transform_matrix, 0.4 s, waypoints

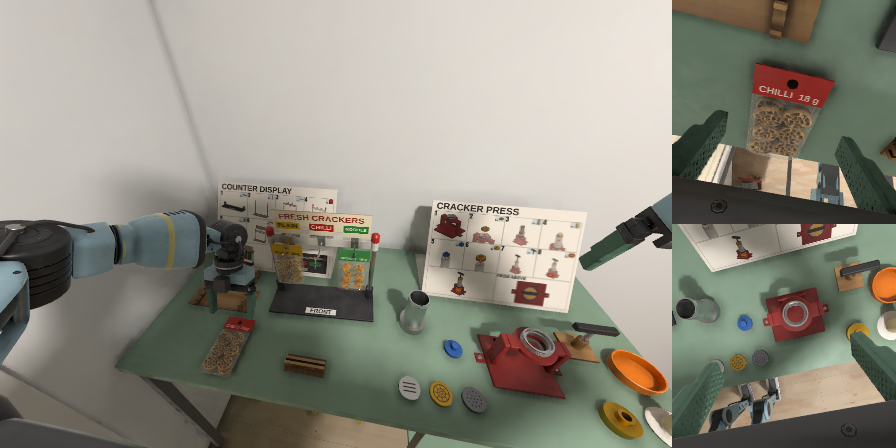R 431 -363 394, 30 -1 -95, 0 -100 1, 110. L 453 347 82, -37 0 -93, 0 -100 0, 94. Base. Camera 127 14 638, 80 13 -59, 17 -99 0
right matrix: 0.952 -0.004 0.305 0.431 -0.002 -1.000 -0.009 -0.363 0.305 0.009 -0.952 0.394; gripper: 0.110
left matrix: 0.929 0.001 -0.371 0.453 0.000 -1.000 -0.004 0.347 -0.371 0.004 -0.929 0.082; gripper: 0.094
base: 0.000 0.000 0.000

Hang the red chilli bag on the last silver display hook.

right matrix: 0.953 -0.005 0.304 0.430 -0.002 -1.000 -0.010 -0.363 0.305 0.009 -0.952 0.394
left matrix: 0.928 0.001 -0.372 0.419 0.002 -1.000 0.004 0.345 -0.372 -0.004 -0.928 0.024
